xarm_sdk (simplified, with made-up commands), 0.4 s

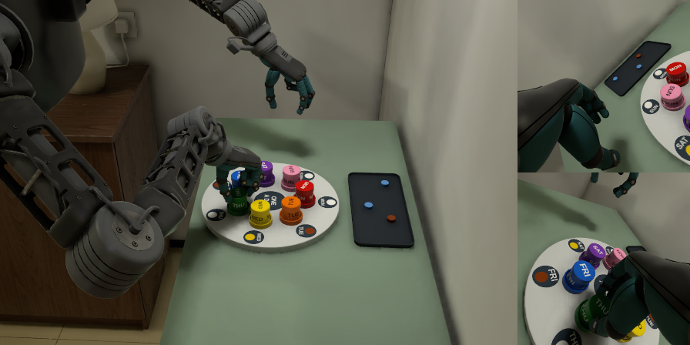R 378 32 60, 0 0 -100, 76 65 0, 31, tips 14 20 124, 23 66 125, 5 65 125, -10 43 56. L 471 262 143, 1 0 -100, -96 27 -1, 50, tips 15 -14 124, 24 -80 125, 6 -79 125, -10 -40 66. Base. Camera 493 -952 799, -6 82 -57, 100 7 -1
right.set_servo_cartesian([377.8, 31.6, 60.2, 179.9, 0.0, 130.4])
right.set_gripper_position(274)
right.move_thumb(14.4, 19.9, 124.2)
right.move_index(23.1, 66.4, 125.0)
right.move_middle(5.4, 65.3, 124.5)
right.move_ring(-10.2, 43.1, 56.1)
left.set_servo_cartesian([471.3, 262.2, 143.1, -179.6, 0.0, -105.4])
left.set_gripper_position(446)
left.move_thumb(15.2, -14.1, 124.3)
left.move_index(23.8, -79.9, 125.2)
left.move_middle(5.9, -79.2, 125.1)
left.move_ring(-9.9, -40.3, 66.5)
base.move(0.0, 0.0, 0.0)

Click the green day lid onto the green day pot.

right.set_servo_cartesian([377.0, 30.1, 60.9, 180.4, 0.1, 130.3])
right.set_gripper_position(155)
right.move_thumb(15.0, 24.3, 123.7)
right.move_index(23.3, 65.4, 124.8)
right.move_middle(5.4, 64.3, 124.6)
right.move_ring(-10.2, 43.1, 56.0)
left.set_servo_cartesian([470.5, 262.2, 143.7, -179.7, 0.0, -105.4])
left.set_gripper_position(449)
left.move_thumb(15.3, -13.8, 124.3)
left.move_index(23.7, -79.9, 125.2)
left.move_middle(6.0, -79.3, 125.1)
left.move_ring(-9.9, -40.3, 66.6)
base.move(-0.1, 0.0, 0.0)
